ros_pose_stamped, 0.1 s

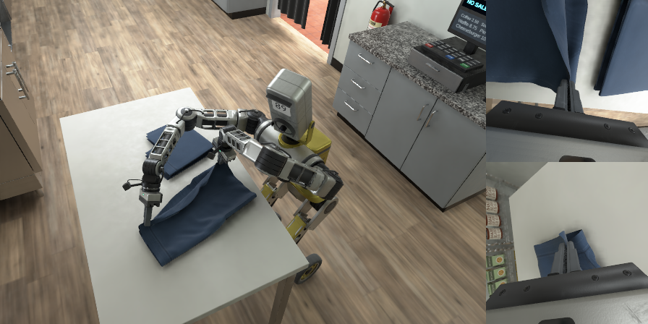R 643 -102 857, 47 46 -76, 0 -86 -52, 3. L 245 -200 873, 0 -29 -96, 0 -96 29, 2. Base. Camera 814 678 1937, -43 -55 -72, -80 59 3
right_pose: {position: {x: 0.6434, y: -0.1017, z: 0.8570}, orientation: {x: -0.935, y: 0.065, z: -0.231, w: 0.261}}
right_gripper: {position: 0.0029}
left_pose: {position: {x: 0.2446, y: -0.2001, z: 0.8734}, orientation: {x: 0.989, y: 0.001, z: -0.001, w: 0.147}}
left_gripper: {position: 0.0023}
base: {forward: 0.0000, left: 0.0000, turn_left: 0.000}

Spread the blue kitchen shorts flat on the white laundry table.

right_pose: {position: {x: 0.6434, y: -0.1017, z: 0.8560}, orientation: {x: -0.935, y: 0.066, z: -0.232, w: 0.261}}
right_gripper: {position: 0.0000}
left_pose: {position: {x: 0.2449, y: -0.2020, z: 0.8714}, orientation: {x: 0.989, y: 0.001, z: -0.001, w: 0.147}}
left_gripper: {position: 0.0000}
